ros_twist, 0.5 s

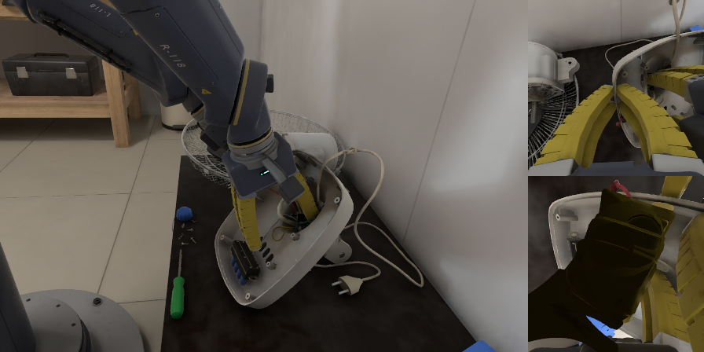R 534 -8 94, 33 10 -94, 91 25 34, 81. L 537 88 147, 72 1 -70, 2 -100 1, 0. Camera 449 -473 432, 10 88 -46, 99 -8 5

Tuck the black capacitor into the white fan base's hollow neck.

right_twist: {linear: {x: -0.048, y: -0.013, z: 0.028}, angular: {x: -0.02, y: 0.01, z: 0.00}}
right_gripper: {position: 0.080}
left_twist: {linear: {x: 0.000, y: 0.000, z: 0.000}, angular: {x: 0.00, y: 0.00, z: 0.00}}
left_gripper: {position: 0.000}
